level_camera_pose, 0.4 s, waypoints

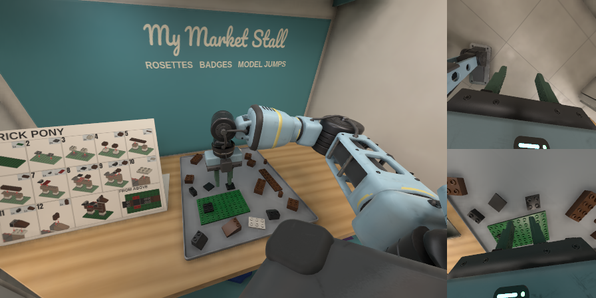R 0 365 387, 0 100 0, 97 0 24, 32. L -93 1027 -413, 23 95 -22, -71 0 -70, 60. Base. Head -45 31. Camera 1287, 0 52 86, 100 0 0
R500591347500600500597500524032 L477757147523595478429500430060 B500500500 E500500

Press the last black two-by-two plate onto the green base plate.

R505594355501600500598499522032
